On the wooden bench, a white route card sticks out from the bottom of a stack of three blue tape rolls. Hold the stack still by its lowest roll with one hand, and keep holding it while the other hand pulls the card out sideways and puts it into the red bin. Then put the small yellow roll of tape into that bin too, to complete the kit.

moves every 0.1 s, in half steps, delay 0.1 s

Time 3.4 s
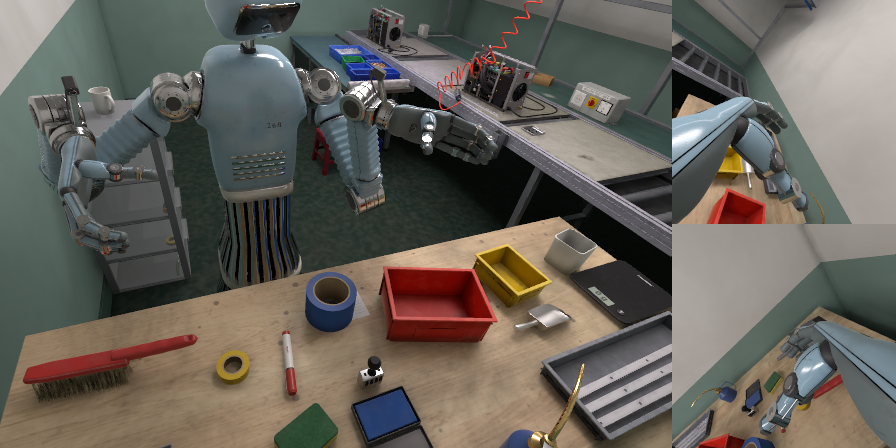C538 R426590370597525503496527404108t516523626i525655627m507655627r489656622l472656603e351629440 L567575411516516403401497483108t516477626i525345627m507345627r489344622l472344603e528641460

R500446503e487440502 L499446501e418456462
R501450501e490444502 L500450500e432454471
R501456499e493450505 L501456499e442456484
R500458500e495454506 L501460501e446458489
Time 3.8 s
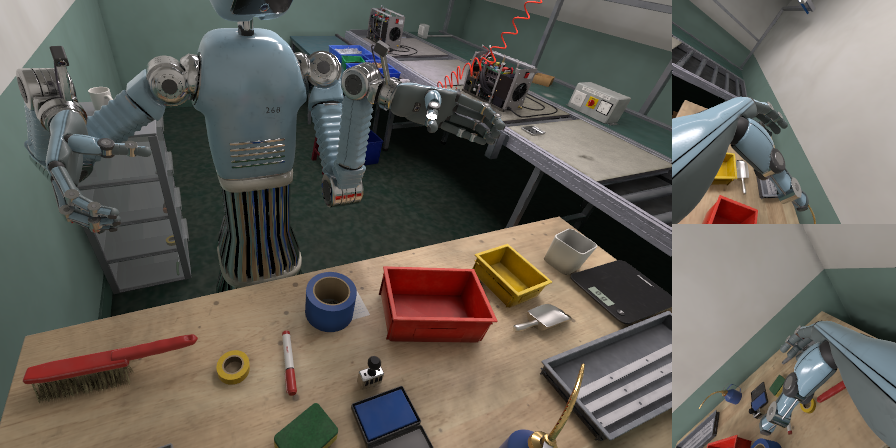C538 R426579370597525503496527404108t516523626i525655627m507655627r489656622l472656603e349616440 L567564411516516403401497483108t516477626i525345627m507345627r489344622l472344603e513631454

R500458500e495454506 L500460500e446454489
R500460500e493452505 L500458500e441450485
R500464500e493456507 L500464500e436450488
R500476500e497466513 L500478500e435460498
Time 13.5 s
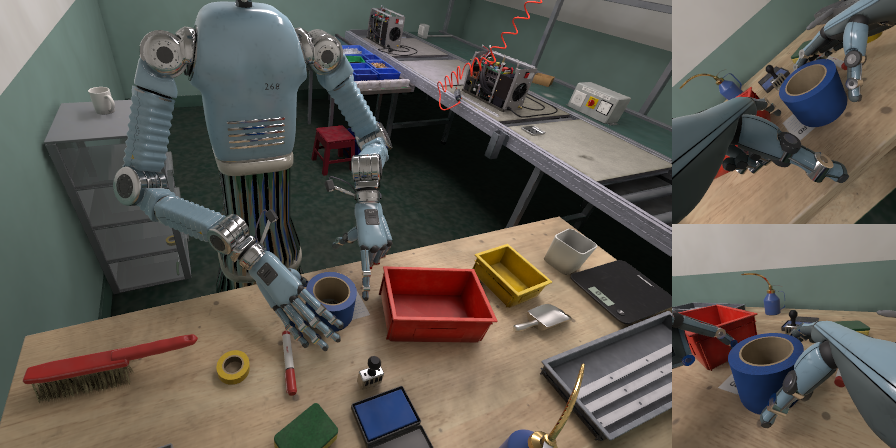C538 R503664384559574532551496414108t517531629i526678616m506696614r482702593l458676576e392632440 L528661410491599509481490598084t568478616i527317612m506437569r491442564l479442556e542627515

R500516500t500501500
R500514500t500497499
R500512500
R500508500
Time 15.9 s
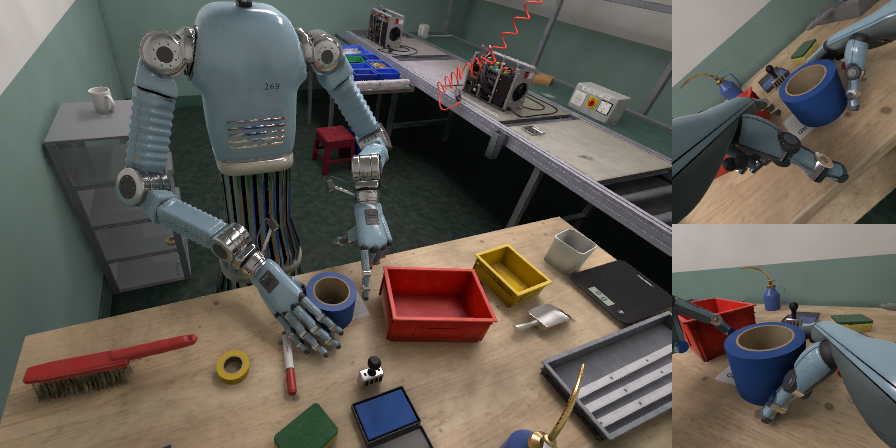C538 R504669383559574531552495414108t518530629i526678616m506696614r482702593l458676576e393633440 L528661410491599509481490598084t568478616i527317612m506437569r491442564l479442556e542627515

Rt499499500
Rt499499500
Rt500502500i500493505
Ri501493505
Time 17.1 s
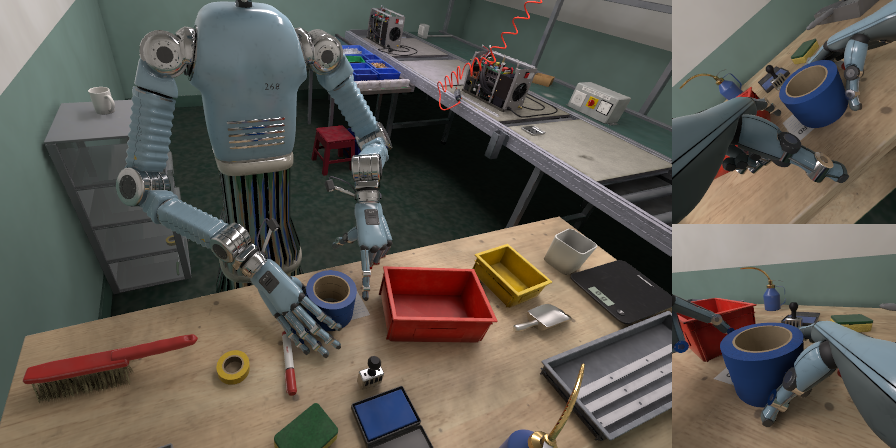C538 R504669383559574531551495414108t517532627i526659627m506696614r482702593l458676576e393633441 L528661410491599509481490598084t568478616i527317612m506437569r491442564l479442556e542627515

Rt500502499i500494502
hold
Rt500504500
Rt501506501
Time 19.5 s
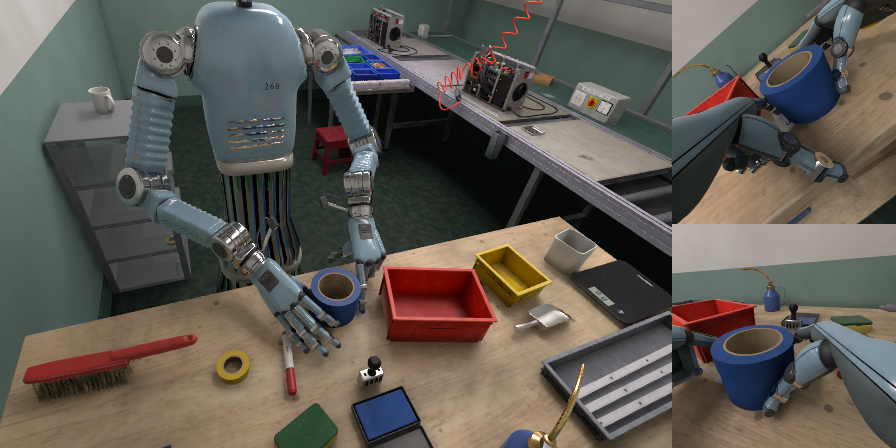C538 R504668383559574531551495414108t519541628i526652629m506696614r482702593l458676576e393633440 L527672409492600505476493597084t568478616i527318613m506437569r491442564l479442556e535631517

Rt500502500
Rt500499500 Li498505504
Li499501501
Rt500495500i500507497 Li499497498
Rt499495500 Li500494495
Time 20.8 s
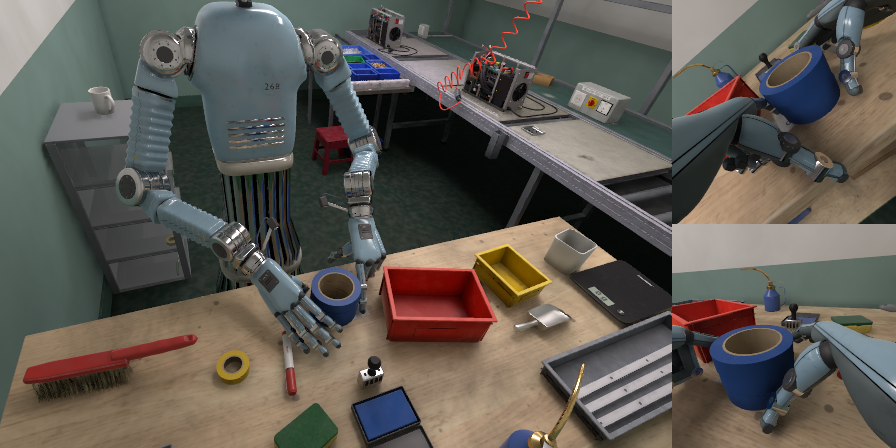C538 R504668383559574531551495414108t517522625i526672619m506696614r482702593l458676576e393633440 L527672409492599506477492597085t568478616i527316611m506437569r491442564l479442556e535631517

Rt499492497i501505496 Li497508508
Rt499492497i500504498 Li498508506
Ri500502499 Li499504502
R503500503 Li500500498
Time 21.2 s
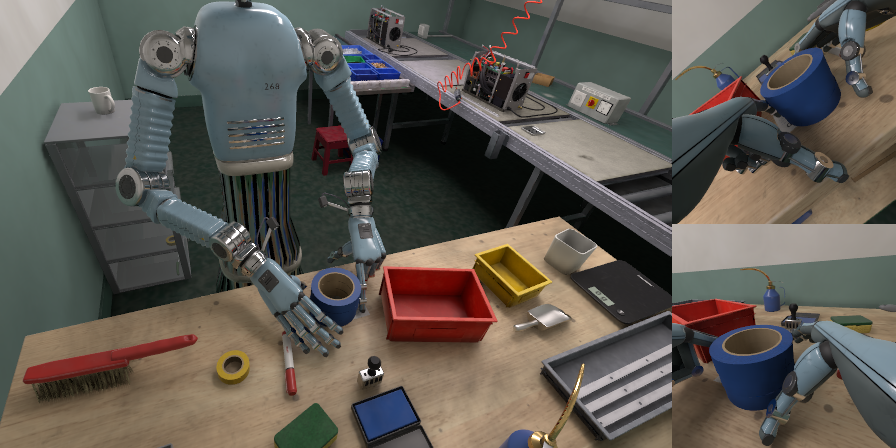C538 R504668383559574531551495414108t516512621i526678616m506696614r482702593l458676576e393633440 L527671408492600505477493597083t568478616i526319614m506437569r491442564l479442556e535631517

R507500507t500499500 Li501498496
R512500511 Li502498496
R513500512t500500501 Li503498498
R510502509t500501501 Li502499501
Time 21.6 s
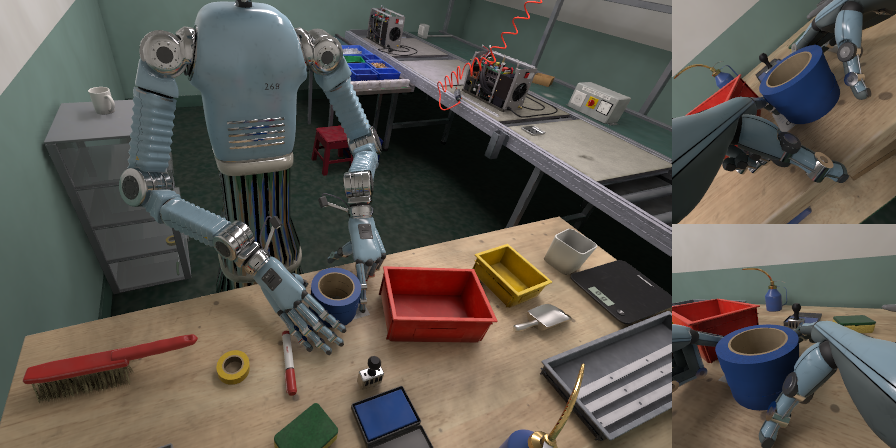C538 R506668385559574531552495414108t516512622i526678616m506696614r482702593l458676576e395634442 L527672409492599506477492597085t568478616i528316609m506437569r491442564l479442556e535631517

R507504507t500501501 Li501503505
R503504503t500501501 Li498504506
R501502501 Li497506507
Rt500501500 Li496507507
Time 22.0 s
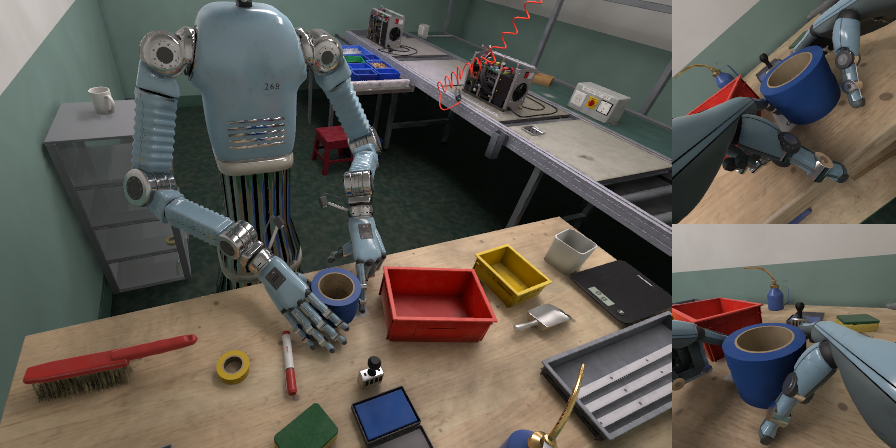C538 R507669386559574531551495414108t516516625i526678616m506696614r482702593l458676576e396634443 L527672409492600505477493597085t568478616i528316613m506437569r491442564l479442556e535631517

Rt500501500 Li496507505
Rt500501500 Li497501500
Rt501504501i500493505 Li499497495
R500500500t500502500 Li501496494
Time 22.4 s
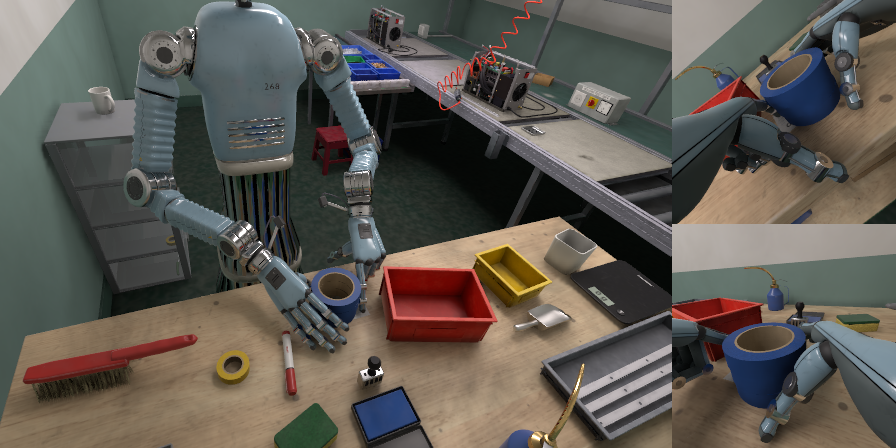C538 R507669386559574531551495414108t516518624i526676617m506696614r482702593l458676576e396634443 L527672409492600505477493597085t568478616i525317612m506437569r491442564l479442556e535631517

Ri500493505 Li502496494
Rt500502500i500492505 Li504499498
Ri500492504 Li503503503
Rt501502499i500492504 Li500503505
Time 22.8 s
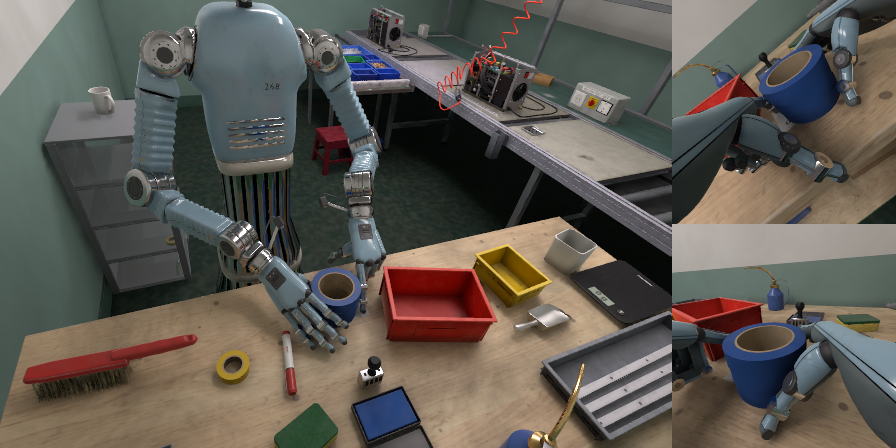C538 R507669386559574531552495414108t516520624i526665624m506696614r482702593l458676576e396634443 L527672409492599506477492597086t568478616i529314608m506437569r491442564l479442556e535631517

Rt501502499i500494503 Li498503505
Rt501503500i499495502 Li497505506
Rt501506502i499494502 Li496507507
Rt500507502i499493503 Li496508507
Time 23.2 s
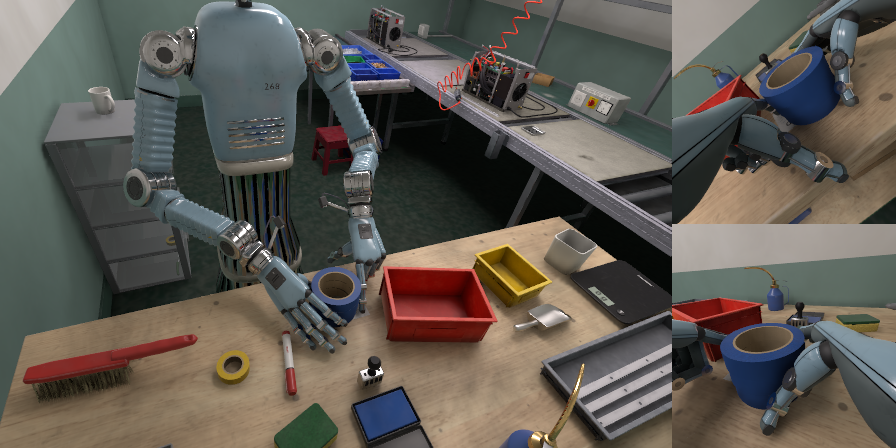C538 R507669386559574531551495414108t517524624i526659627m506696614r482702593l458676576e396634443 L527672409492599505477493597085t568478616i527317612m506437569r491442564l479442556e535631517

Rt500506501i499493503 Li497508505
Rt500506501i500493503 Li499504502
Rt501507501 Li501501499
Rt501507501 Li503499498
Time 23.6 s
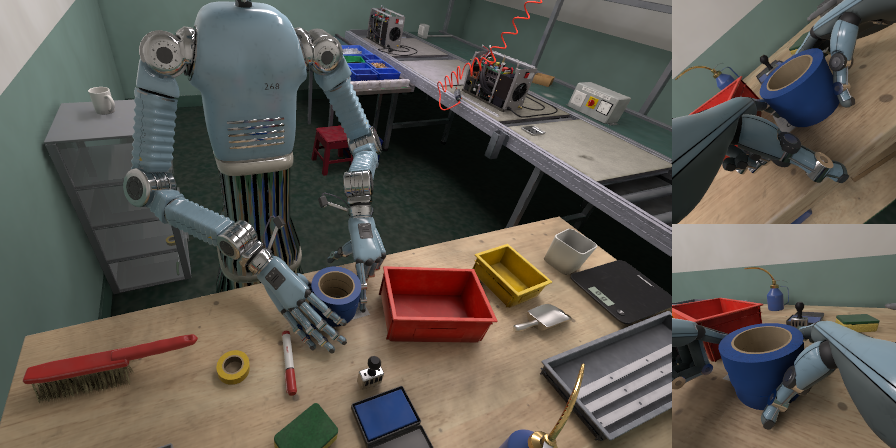C538 R507669386559574531551495414108t518530626i526657627m506696614r482702593l458676576e396634443 L527672409492600505477493597083t568478616i525319613m506437569r491442564l479442556e535631517

Rt501507501 Li505498497
R500498500t501507501 Li505497498
R500496497t501507501 Li504498500
R498496496 Li501502504
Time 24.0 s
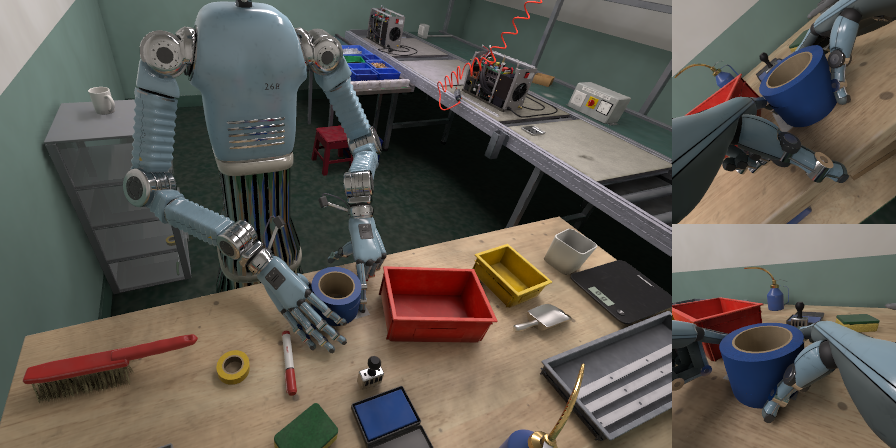C538 R507669386559575531552495414108t518536627i526656628m506696614r482702593l458676576e395634443 L527672409491599506476492597086t568478616i529315609m506437569r491442564l479442556e535631517

R498494493 Li499504506
R495494490 Li497507507
R494496489 Li495508507
R495500490t501503500 Li495506504
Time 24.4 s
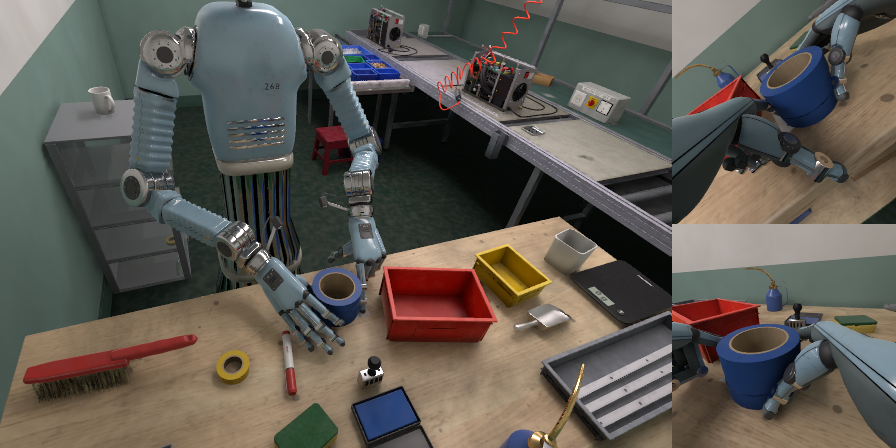C538 R505668384559574531552495414108t518539627i526653629m506696614r482702593l458676576e394633441 L527672408491599505476493597084t568478616i526317613m506437569r491442564l479442556e535631517

R495500490t501504500i500496501 Li497502500
Ri500496501 Li500499497
Rt500501500i500496501 Li503498496
R500500500t500498500i500496502 Li505499498
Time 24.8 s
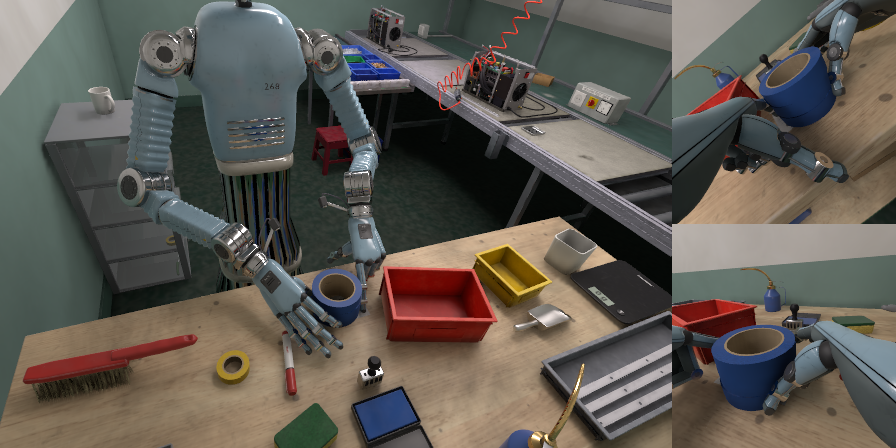C538 R505668383559574531552495414108t519543628i525651630m506696614r482702593l458676576e394633440 L527672409492599506477493597085t568478616i525316610m506437569r491442564l479442556e535631517

Rt500495500i500495502 Li506500500
Li506502503
Rt500494500i500508497 Li504504506
Rt499492499i500508497 Li500504506
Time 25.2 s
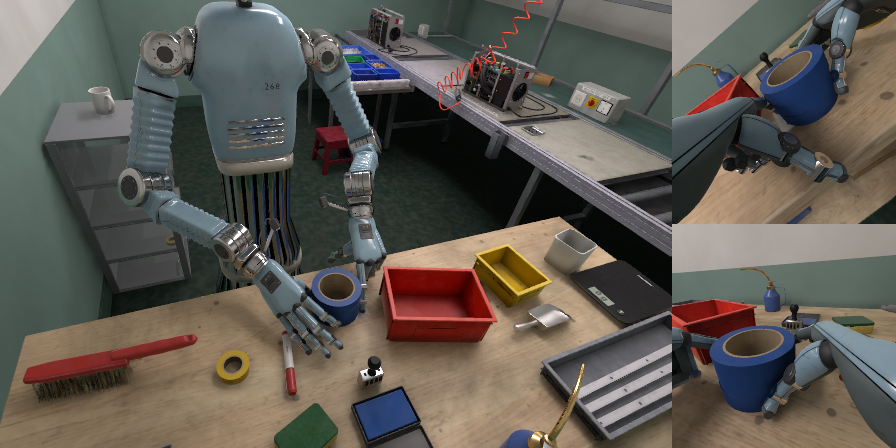C538 R505668383559574531551495414108t519537628i525650631m506696614r482702593l458676576e394633440 L527672409491599506476492597085t568478616i531316611m506437569r491442564l479442556e535631517

Rt499492499i500508497 Li497505506
Rt499491498i500507497 Li494506505
Rt499491498i500508496 Li492506504
Rt499491498i500507497 Li492502500
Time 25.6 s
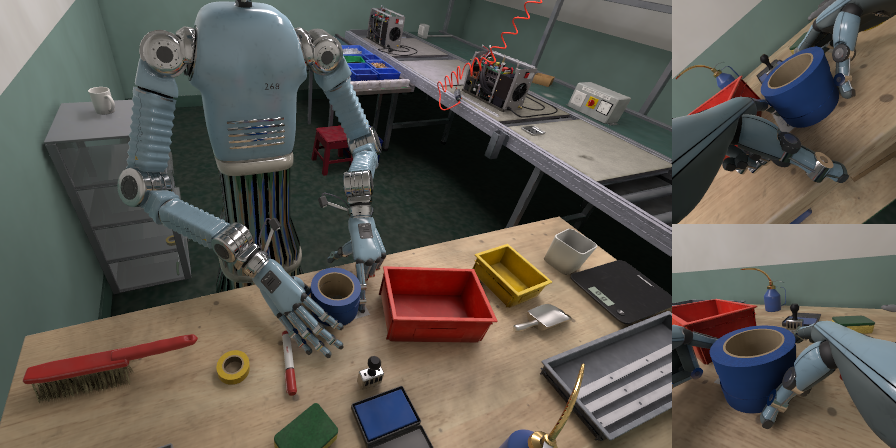C538 R505668383559574531551495414108t518526626i525661626m506696614r482702593l458676576e394633440 L527672408492600505477493597084t568478616i526318614m506437569r491442564l479442556e535631517

Rt500495499i500504498 Li495499497
Li500498496
Ri500500499 Li506498497
Li510499499
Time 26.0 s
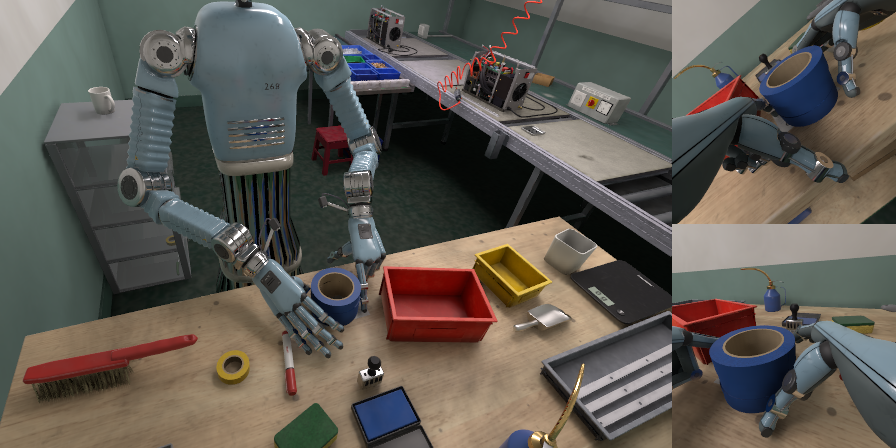C538 R505668383559574531551495414108t518521625i525665624m506696614r482702593l458676576e394633440 L527672409492599506477492597085t568478616i524316609m506437569r491442564l479442556e535631517

Li511501502
Li509504505
Li503505506
Li496504506
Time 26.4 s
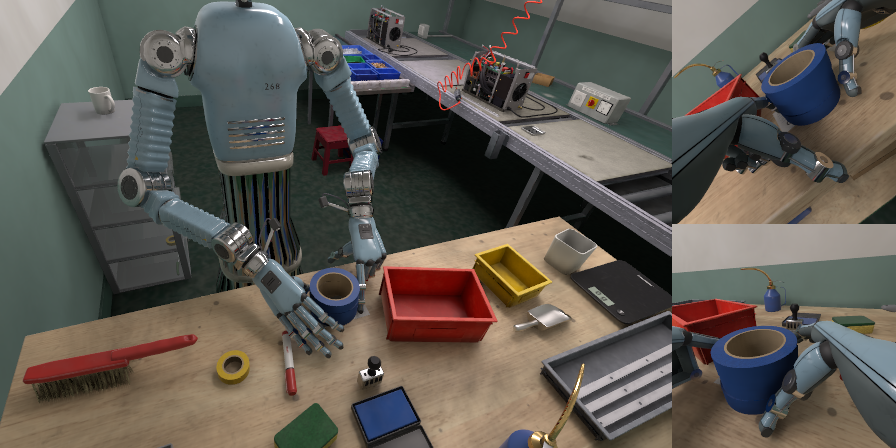C538 R505668383559574531552495414108t518521625i525665623m506696614r482702593l458676576e394633440 L527672409492599506476492597085t568478616i535317611m506437569r491442564l479442556e535631517

R499498499 Li489505506
R496484499 Li489506505
R494466498 Li489504502
R496450496 Li491499497
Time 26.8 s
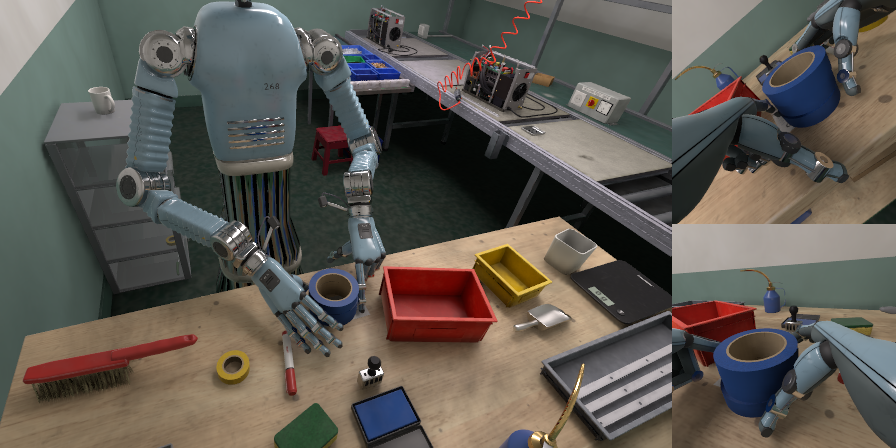C538 R504664382559574531551495414108t518521625i525665623m506696614r482702593l458676576e393632440 L527671408492600505477493597084t568478616i524318614m506437569r491442564l479442556e535631517

R498438493499498504500 Li495497494
R507432493495496514500 Li503496494
R515432495491492522500 Li511498497
R527442497490490526500 Li511500501
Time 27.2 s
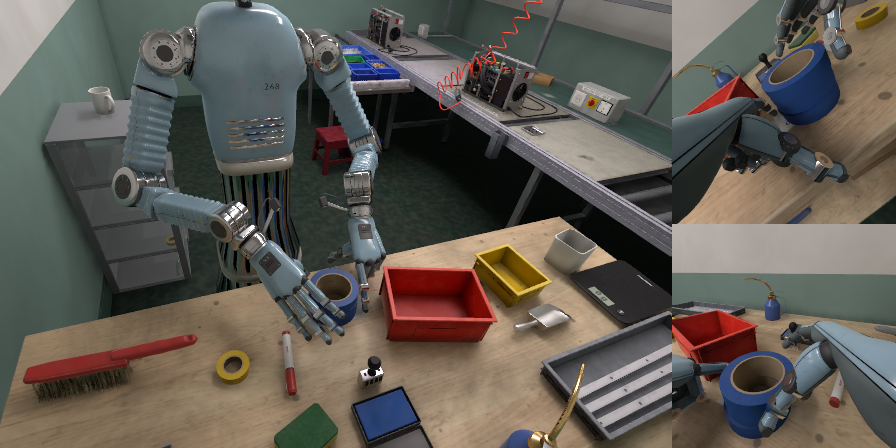C538 R505650381551581530554497416108t518521625i525665623m506696614r482702593l458676576e394629433 L527672409492599506477492597086t568478616i524314607m506437569r491442564l479442556e535631517

R532458497489492528500 Li507503504
R538476494489492528500 Li500503504
R542492492490492526500 Li495505506
R544500493492492525500 Li492505506
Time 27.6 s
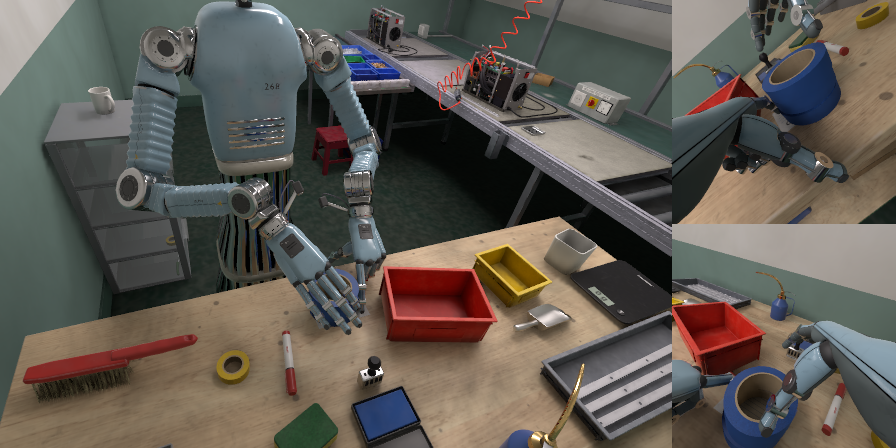C538 R512645380531591526559503420108t518521625i525665623m506696614r482702593l458676576e406622422 L527672409492599506476492597085t568478616i529316611m506437569r491442564l479442556e535631517

R541506493491492522500 Li492506506
R537506495491494519500 Li493506506
R531506495494496516500 Li497505504
R525504496495496512500 Li502504502
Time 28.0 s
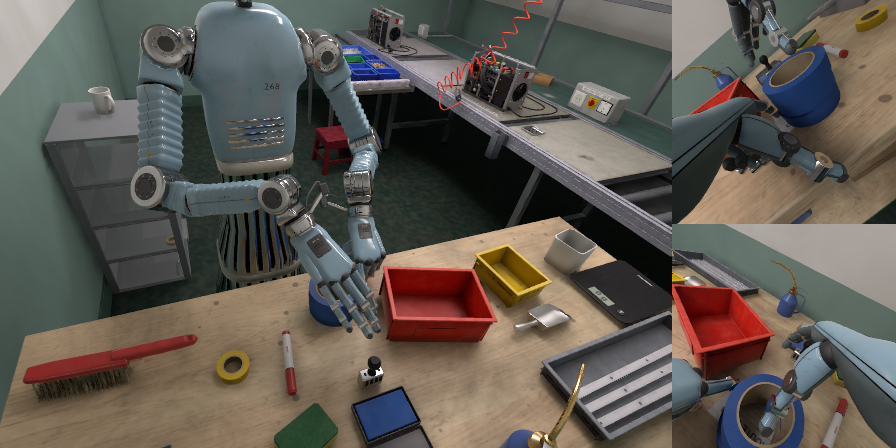C538 R519647378515596522562508422108t518521625i525665623m506696614r482702593l458676576e417617417 L527671408492600505477493597084t568478616i522318614m506437569r491442564l479442556e535631517

R520504496495498509500 Li507499498
Li510498496
R503500500499500501500 Li510499496
Li506500498
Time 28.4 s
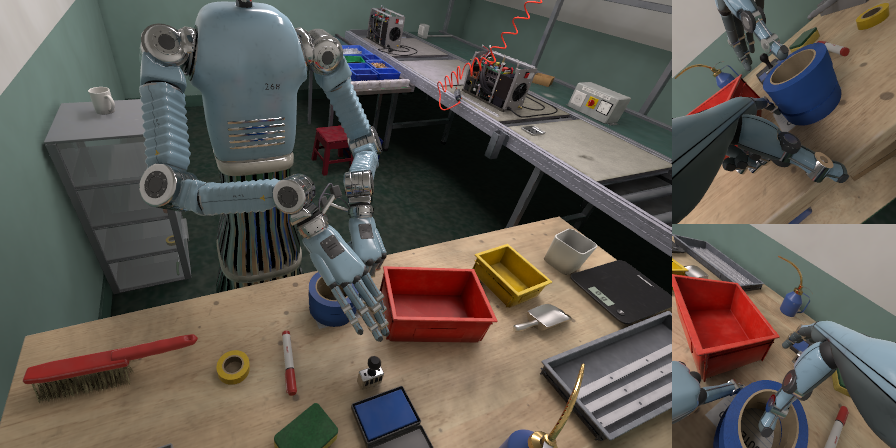C538 R522647377511597520563509423108t518521625i525665623m506696614r482702593l458676576e421615416 L527672409492599506476492597085t568478616i532316609m506437569r491442564l479442556e535631517

Li499501501
Li491503506
R499498501 Li489503506
Rt498502499i500492503m501493506r502494508l503499502 Li489504505
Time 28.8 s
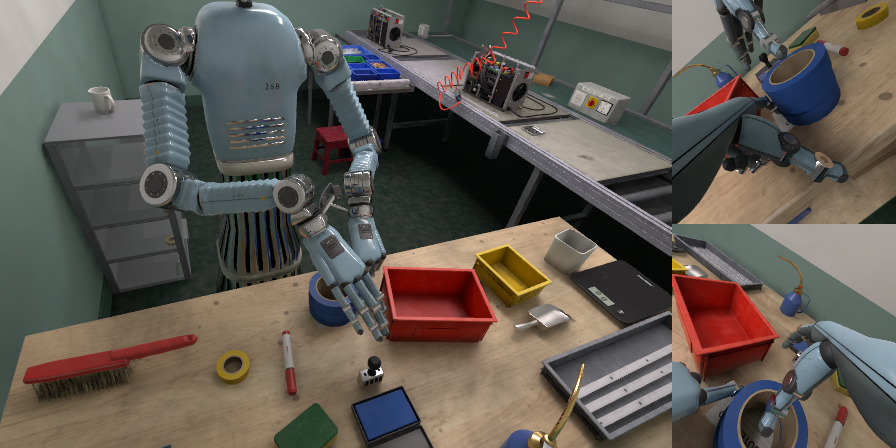C538 R522647378511597520563509423108t518521625i525665623m506696614r482702593l458676576e421615416 L527672409492599506477493597085t568478616i527316612m506437569r491442564l479442556e535631517

Rt497502499i502492504r505495507l506500502 Li490505505
Rt498503500i503492504m502492506r505494507l507497506 Li494505504
R500500500t499506501i502492503m502492505r502494507l502496506 Li501504503
Rt500507501i500492503m501492505r500494507l497495507 Li509500498
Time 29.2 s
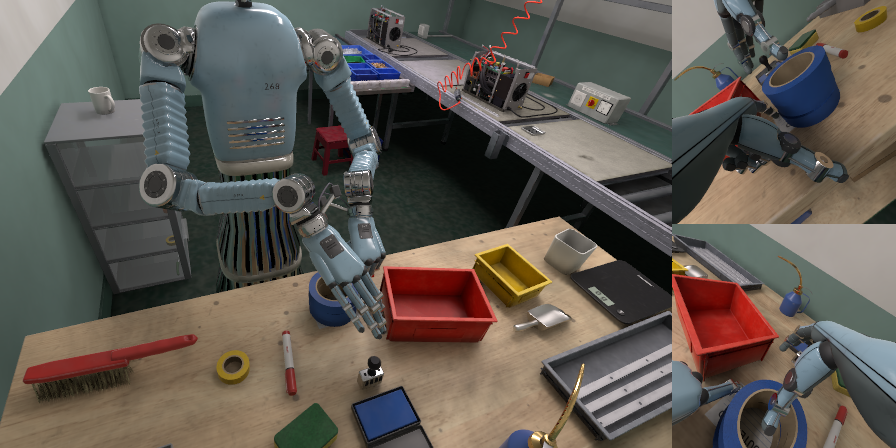C538 R522647377511597520563509422108t515525624i528654628m508686622r487695603l464673582e421615416 L527672408492600505477493597084t568478616i520318613m506437569r491442564l479442556e535631517

Rt500507501i499492502m500492505r500494507l497495507 Li511497495
R500500500t501507502i499492503m500492505r500493507l500495506 Li511497495
Rt501507501i499492502m500492504r500493506l501495506 Li509499498
Rt501507501i499492502m500492504r500493506l502495506 Li504501502
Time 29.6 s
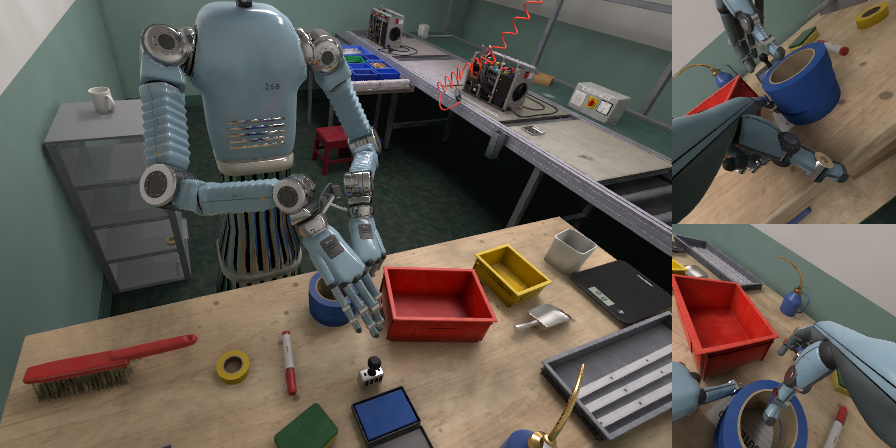C538 R522647377511597520563509423108t516535627i527643632m508676628r486686612l462666591e421615416 L527672409492599506476492597085t568478616i534315608m506437569r491442564l479442556e535631517

Rt501506501i499492502m500492504r501493506l502495506 Li495503504
Rt501507501i500493501m500492504r501493506l502495505 Li488504506
Rt501507501i500495501m500491504r501493506l502495505 Li489505506
Rt501506500i500496500m500491503r500492505l502494505 Li489507507
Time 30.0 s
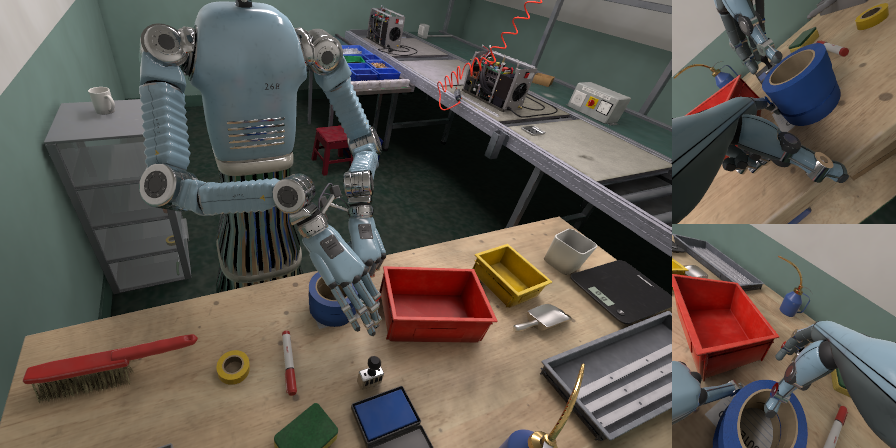C538 R522647377511597520563509423090t517543628i526634633m508665633r487677620l464660598e421615416 L527672409492599506477493597085t568478616i526316612m506437569r491442564l479442556e535631517

R500502500499498499500t499509500i499504494m499478494r501467503l508478508 Li492507506
R499506501494496495500t499498498i499503494r501470501l507479507 Li496506504
R496508504491496492500t499493498i499498496l504484503e478512507 Li504501499
R495510506490496491500i499490499m500492498r500492498l501488500e474514509 Li510497496
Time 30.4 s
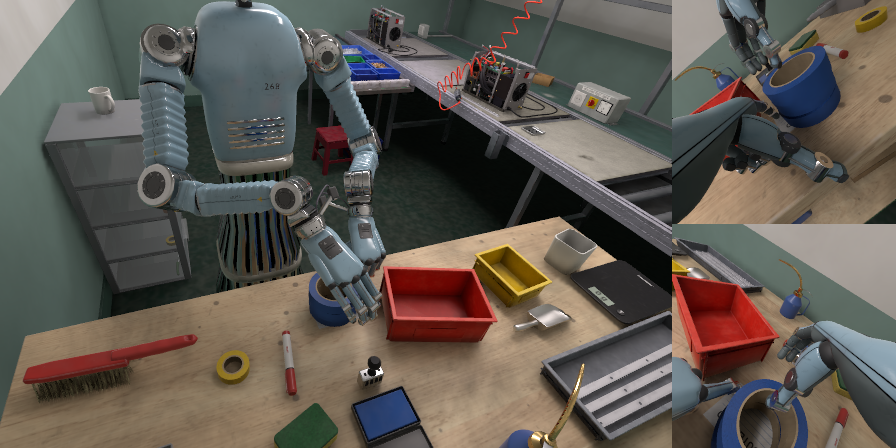C538 R521648378514598517564504424078t516545630i525635628m507643627r488645623l472637606e418617417 L527672408492600505477493597084t568478616i521319613m506437569r491442564l479442556e535631517

R495510506490496491500t500499498i500489500m500488500r500489499l500488500 Li511497495
R495510506488496489500t500503499i500488500m500488500r500488500l500489500 Li511498496
R495512506488496489500t500510500i500495500m500488500r500488500l500495500 Li508500499
R492516506490496491500t500511500i500495500m500488500r500488500l500497500 Li501501503
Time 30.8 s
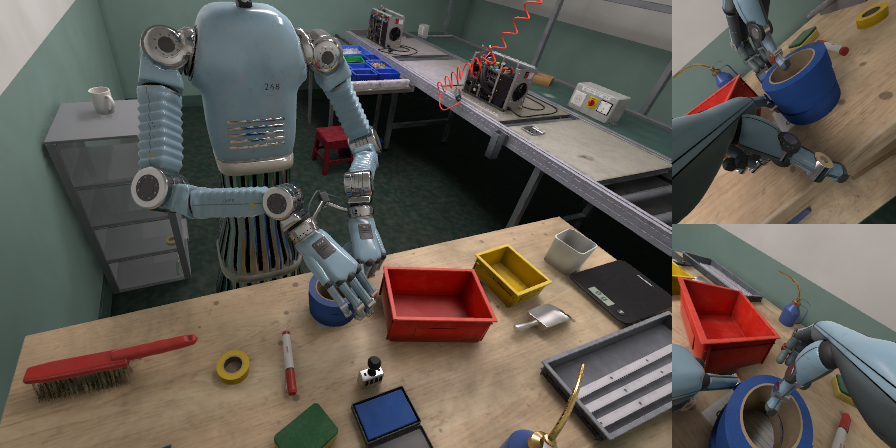C538 R521651378521597508567492426062t516546628i525621628m507629627r488631622l472623606e413621421 L527672409492599506476492597085t568478616i535315608m506437569r491442564l479442556e535631517

R495524506491496492500t500511499m500490500r500488500 Li492503506
R497536503t500510499m500495500r500495500 Li489503506
R499542501499498499500t500505500m500497500r500497500 Li489506507
R500540500t500501500i500499500m500499500 Li489508506
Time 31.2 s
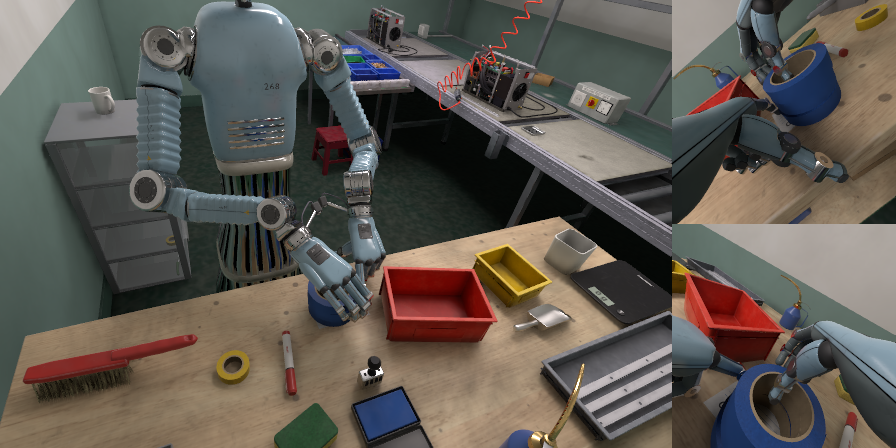C538 R520658379524597505568486428043t516559627i525618628m507619627r489621622l472622606e410624425 L527672409492599505477493597085t568478616i526316613m506437569r491442564l479442556e535631517

R500534500t500501500i500500499 Li491504502
R500530500r500499500 Li497499498
R500526500 Li505496495
R500520500 Li511496495
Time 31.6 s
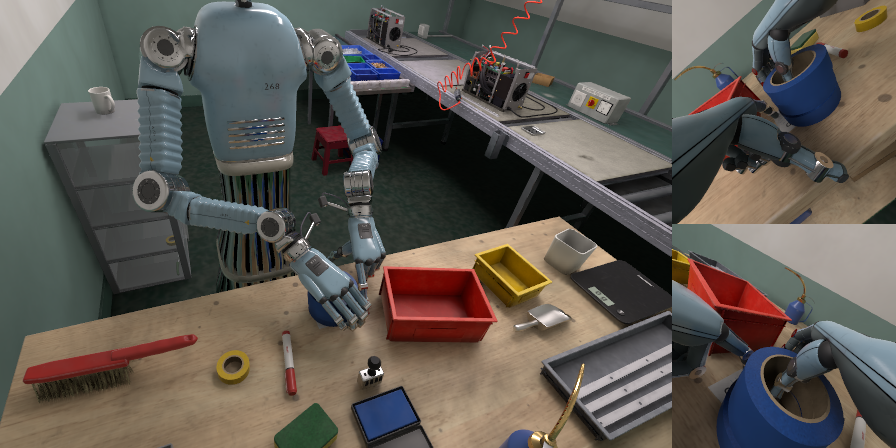C538 R520665379524597505568486428042t516560627i525618627m507619627r489619622l472622606e411626427 L527672409492600505477493597085t568478616i521316611m506437569r491442564l479442556e535631517

R500512500i500500501 Li511497495
R500504500 Li511501499
Li504504503
Li497503504
